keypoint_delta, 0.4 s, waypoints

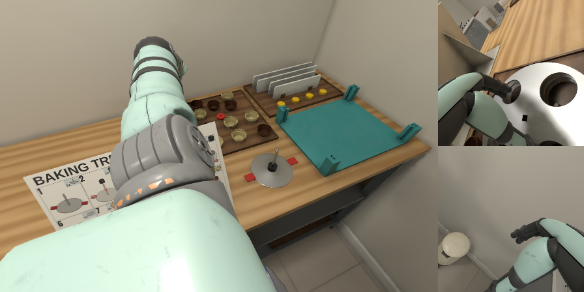R 575 229 -424, 0 100 0, 92 0 39, 81, tips 13 -10 103, 18 89 104, 3 90 105. L -219 538 604, -1 100 -1, 41 1 91, 81, tips 13 9 104, 18 -88 105, 3 -88 106. Base. Head 67 48. Camera 612, -2 75 66, 100 2 0

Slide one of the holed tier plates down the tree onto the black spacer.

R500500500500500500500500500 L500523500500500499499500500t500500500i500500500m500500500
